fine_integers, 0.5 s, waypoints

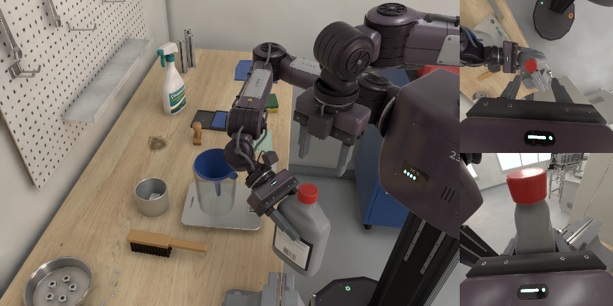R 395 -112 1089, -12 91 -39, 99 14 0, 57. L 394 -98 1286, 0 0 -100, -23 97 0, 64. Camera 833 223 1739, -45 -62 -64, -81 59 0
39468,-11192,108940,-13736,-15814,-9149,5746,39363,-9839,128620,3710,-31149,-15,6389

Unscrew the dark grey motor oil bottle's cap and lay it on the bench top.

39506,-11256,109092,-13713,-15793,-9172,4737,39284,-11517,120794,3714,-31258,42,5589
